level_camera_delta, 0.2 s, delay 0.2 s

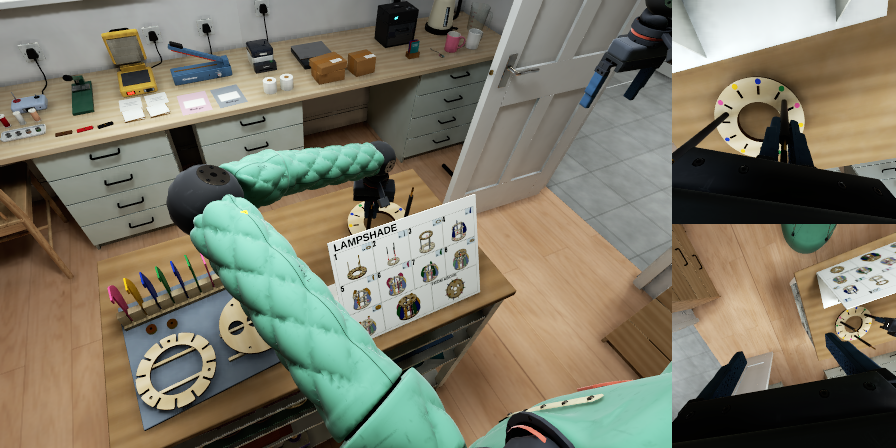R 600 435 746, 0 100 0, -95 0 -31, 110. L 129 845 767, 0 100 0, -100 0 3, 12. Base. Camera 970, 2 76 65, 100 -3 0

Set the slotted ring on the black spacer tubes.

R500500500 L500489500500500500518 B500500500
